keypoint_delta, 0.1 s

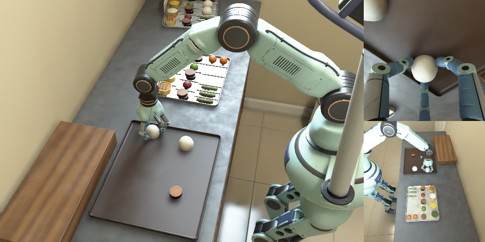R -119 1045 932, 1 100 0, -100 1 0, 50, tips 0 -32 147, 28 17 147, -29 17 147. Base. Camera 1067, -1 73 68, 100 1 0

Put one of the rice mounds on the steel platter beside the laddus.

R500499500484500500516500500t500506499i492495497m508495497 B500500500
